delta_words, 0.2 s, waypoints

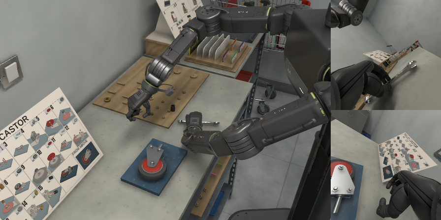R -95 797 983, 0 100 0, -88 0 -48, 15, tips 14 20 91, 14 59 91, 5 36 62, -9 34 56, -18 33 50. L 134 924 1118, 11 75 65, -2 65 -76, 4, tips 12 -35 103, 19 -51 104, 5 -52 105, -8 -36 47, -18 -35 43. Base. Camera 938, 0 61 79, 100 0 0

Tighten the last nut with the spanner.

R near 1 tipaway 0 open 1t499500500i500500500m500500500r500500500l500500500 L up 12 near 3 tipaway 0 open 34t500524502i500485501m500488501r500502505l500502504 B500500500
